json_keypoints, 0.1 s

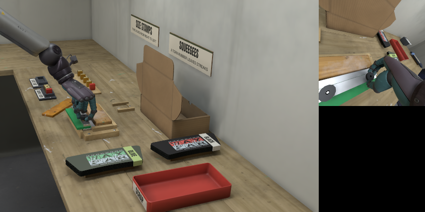R 615 -68 63, -1 1 -100, 89 -46 -2, 19, tips 13 29 124, 24 64 126, 6 63 125, -10 42 57, -22 41 51. Base. Camera 676 -1388 631, 14 92 -37, 99 -13 4
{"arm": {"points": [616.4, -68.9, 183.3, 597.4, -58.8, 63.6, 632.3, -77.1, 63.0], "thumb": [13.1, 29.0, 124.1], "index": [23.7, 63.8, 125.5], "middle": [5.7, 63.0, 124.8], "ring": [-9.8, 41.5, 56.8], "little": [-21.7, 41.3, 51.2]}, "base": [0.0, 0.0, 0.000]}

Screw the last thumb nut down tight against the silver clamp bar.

{"arm": {"points": [616.8, -66.2, 184.6, 610.8, -55.8, 64.6, 622.2, -77.9, 64.6], "thumb": [17.4, 42.5, 120.9], "index": [22.7, 56.7, 123.0], "middle": [5.7, 58.4, 123.3], "ring": [-9.8, 42.2, 56.2], "little": [-21.3, 41.3, 51.1]}, "base": [-0.1, 0.0, 0.000]}
